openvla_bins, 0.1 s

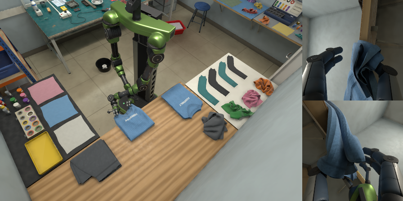R -203 74 1592, 0 50 -87, -34 -82 -47, 43, tips 0 -29 144, 12 31 146, -12 31 146. L -311 156 1527, 29 54 -79, 21 77 60, 46, tips 0 31 145, 12 -32 146, -12 -32 146. Base. Camera 2160, 7 -54 -84

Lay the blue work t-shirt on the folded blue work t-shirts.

128 129 129 128 128 128 81 128 130 127 128 127 128 128 127 128 128 129 128 128 128 128 90 128 128 128 128 128 128 128 128 128 128 128 128
